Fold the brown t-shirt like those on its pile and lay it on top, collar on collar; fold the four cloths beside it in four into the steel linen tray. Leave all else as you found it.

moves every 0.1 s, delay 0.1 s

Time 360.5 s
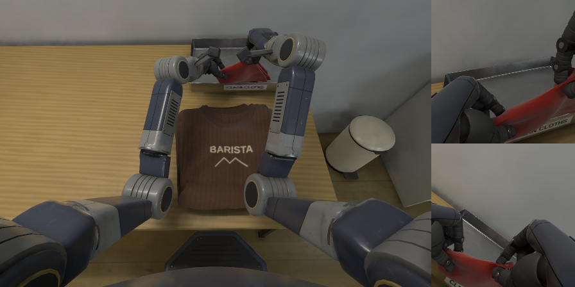C560 R519605382483593534484464592000t516539623i516555624m507545563r490543556l478542551e524616282 L502624387560579515502517401000t516463625i516443626m507456564r490459557l479460552e454619284 E500560

Lr499498499e482500505
L500498499501500500500l500499499e483499506
R500497500500499501500 L499493499502500502500e489498505
R500495501501499502500 L498487499503500504500
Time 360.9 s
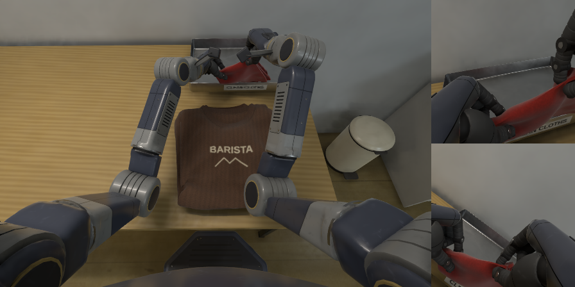C560 R519604382482593534483464592000t516539623i516555624m507545563r490543556l478542551e524616283 L502623387559579515502517402000t516463625i516443626m507455563r490458556l478459551e447618285 E500560

R501493503501498504500 L497480500505501506500
R501491506502497505500 L496474502507501508500
R501489508502497505500 L494471505509501510500
R501489510502497506500 L494470506510502511500
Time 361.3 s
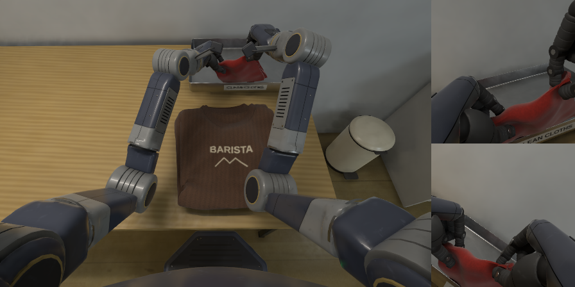C560 R519601384476591535483461590000t516539623i516555624m507545563r490543556l478542551e525614286 L500614388551583522499526403000t516463625i516443626m507455563r490457556l478458551e447616289 E500560

R501490511503497506500 L493472508510502511500
R501492512503497507500 L493475509510501511500
R501493514503497507500 L494479510510501511500
R501494515503497506500 L494482511510501511500
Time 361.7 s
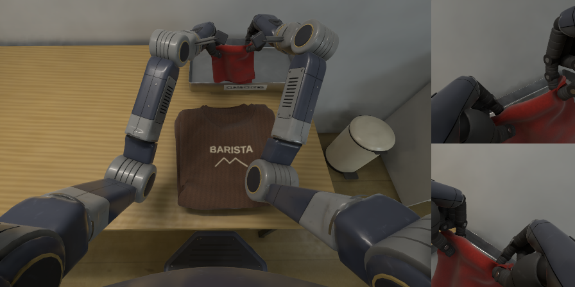C560 R519598390466586536482456588000t516539623i516555624m507545563r490543556l478542551e526611290 L497603393537587533491539408000t516462625i516443627m507455563r490457556l478458551e447613293 E500560

R501496515502498506500 L493488512510501511500
R500498515503498506500 L492493512510501510500
R499499517505499503500 L491497514509501506500
R496500518508500501500 L490499517509500502500
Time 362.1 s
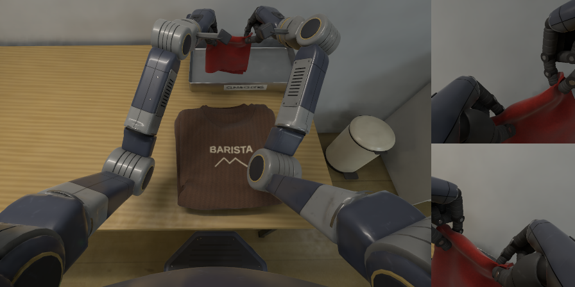C560 R519596397457582539483451585000t516539623i516555624m507545563r490543556l478542551e527608294 L493599399525586545483550415000t517462625i516442627m507455563r490457556l478458551e445611295 E500560

R493501521509500500500 L488499521509500500500
R491502523509500500500 L487500524509500500500
R490501525509501500500 L488500527509499500500
R490501525509501500500 L489501527509499499500
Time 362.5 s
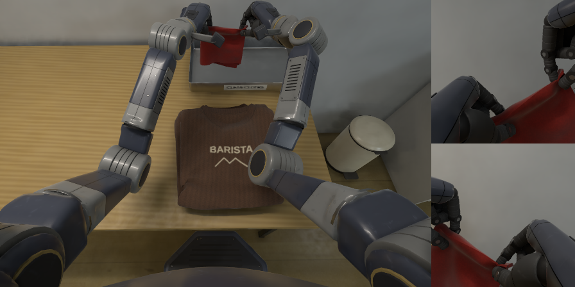C560 R515597408456576548483441579000t516540623i516556625m507545563r490543556l478542551e527606296 L489599410524579556482560422000t517461625i516442627m507455563r490457556l478458551e444609297 E500560

R490502525509500500500 L490501527509500499500
R491502524509500499500e500488511 L491502526509500499500
R493504523508501499500 L493503525508500499500
R495506523507501500500 L495505523506500500500
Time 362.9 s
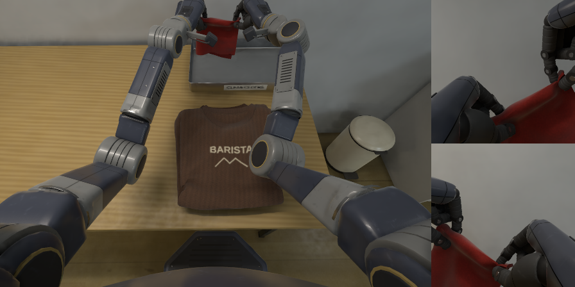C560 R511597419456570557482431571000t516540623i516556625m507545563r490543556l478542551e527601300 L485600422524572565482569430000t517461625i516442627m507455563r490457556l478458551e442605301 E500560

R496509523506501500500 L496508523506500500500
R497511522506500500500 L497511522505500499500
R498513520505500500500 L497513520505500499500
R498512517504501500500 L497512517504499500500
